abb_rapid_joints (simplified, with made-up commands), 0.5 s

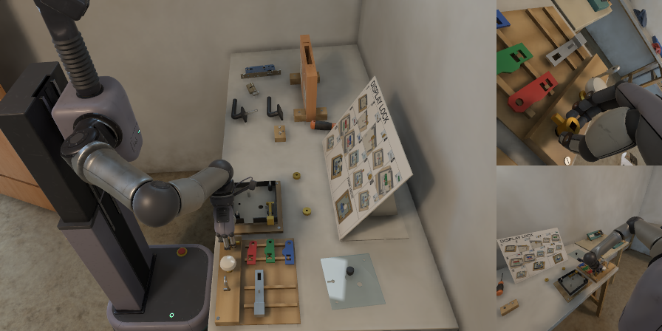R joints 102 46 49 122 70 94 -13, 382 -212 845, 0 0 -100, 2 -100 0, 13, tips 12 26 104, 19 52 105, 5 52 104, -9 35 48. Torso joints 780. Base. Camera 525 -853 1778, -8 71 -70, 100 2 -9
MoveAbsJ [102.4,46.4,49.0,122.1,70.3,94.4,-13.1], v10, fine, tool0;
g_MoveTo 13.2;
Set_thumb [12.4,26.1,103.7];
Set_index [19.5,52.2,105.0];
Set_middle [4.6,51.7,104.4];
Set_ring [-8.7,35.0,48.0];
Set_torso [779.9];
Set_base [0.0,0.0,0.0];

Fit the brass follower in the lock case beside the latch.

MoveAbsJ [105.5,34.7,57.1,114.4,82.9,99.4,-13.4], v150, fine, tool0;
g_MoveTo 0.0;
Set_thumb [15.2,44.2,96.5];
Set_index [17.8,41.2,101.1];
Set_middle [5.2,43.9,100.8];
Set_ring [-8.7,35.3,47.2];
